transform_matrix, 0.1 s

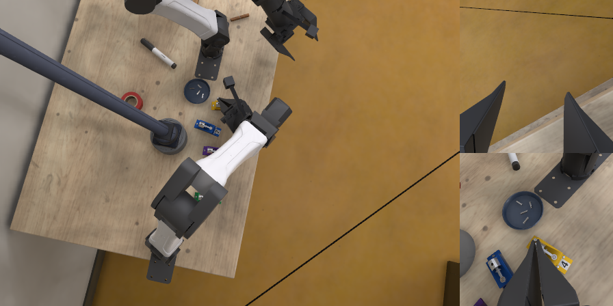R 127 120 72, -54 43 -72, 61 79 1, 3. L 321 300 114, 56 -11 -82, -62 -71 -33, 75. Camera 212 -156 942, -3 16 -99, 98 20 0
right matrix: -0.572 0.615 -0.543 0.127 0.441 0.789 0.428 0.120 0.691 0.006 -0.723 0.072; gripper: 0.003
left matrix: 0.546 -0.620 0.563 0.321 -0.697 -0.710 -0.105 0.300 0.465 -0.335 -0.820 0.114; gripper: 0.075

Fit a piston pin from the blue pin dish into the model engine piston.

right matrix: -0.573 0.614 -0.542 0.127 0.440 0.789 0.429 0.120 0.691 0.007 -0.723 0.071; gripper: 0.000
left matrix: 0.546 -0.620 0.563 0.321 -0.697 -0.710 -0.105 0.300 0.465 -0.335 -0.820 0.115
